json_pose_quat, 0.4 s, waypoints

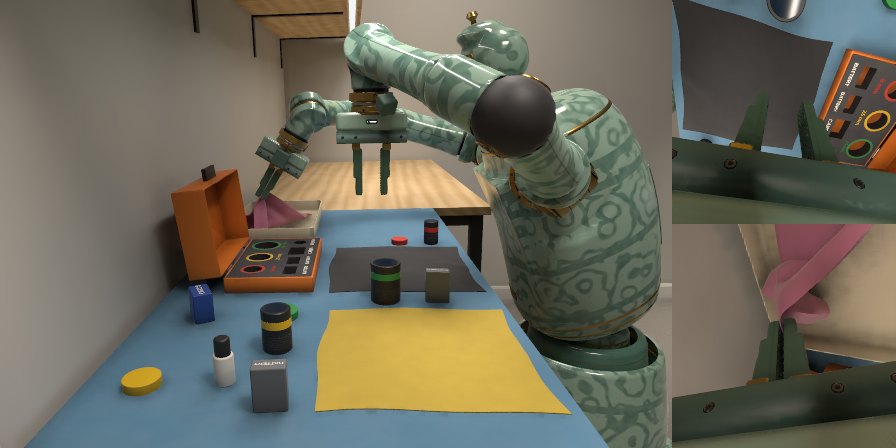R 736 -10 882, 53 4 -84, -84 -5 -54, 3. L 478 285 943, 1 2 -100, 100 7 1, 29. Base. Camera 452 1104 1087, 10 -96 -24, -99 -10 -3
{"right": {"position": [0.736, -0.010, 0.882], "rotation": [0.206, -0.699, 0.659, -0.188], "gripper": 0.003}, "left": {"position": [0.478, 0.285, 0.943], "rotation": [0.004, -0.682, -0.731, -0.009], "gripper": 0.029}, "base": [0.000, 0.000, 0.000]}

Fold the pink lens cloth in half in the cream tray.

{"right": {"position": [0.717, 0.001, 0.861], "rotation": [0.213, -0.697, 0.656, -0.196], "gripper": 0.005}, "left": {"position": [0.477, 0.285, 0.943]}}
